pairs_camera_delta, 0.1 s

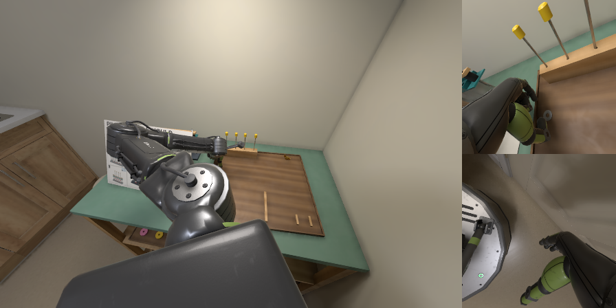R 196 985 383, -74 49 45, 67 61 43, 96, tips 15 -12 123, 21 106 124, 4 106 125, -13 107 122, -28 104 102. L -64 41 811, 0 72 70, 28 67 -69, 21, tips 17 -22 106, 17 -73 108, 7 -43 74, -10 -40 66, -21 -39 59. Base. Head 73 42. Camera 1427, 0 -74 -67

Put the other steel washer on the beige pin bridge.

R: position x=+0 y=+0 z=+0 rotation rx=+0.0 ry=+0.0 rz=-0.1 thumb thumb_x=+0 thumb_y=+0 thumb_z=+0 index index_x=+0 index_y=+0 index_z=+0 ring ring_x=+0 ring_y=+0 ring_z=+0 | L: position x=+0 y=+1 z=+0 rotation rx=+0.0 ry=+0.0 rz=+0.0 grip=+1 thumb thumb_x=-1 thumb_y=+1 thumb_z=+0 middle middle_x=+0 middle_y=+0 middle_z=+0 ring ring_x=+0 ring_y=+0 ring_z=-1 little little_x=+0 little_y=+0 little_z=+0 | base forward=+0 left=+0 turn_left=+0.0
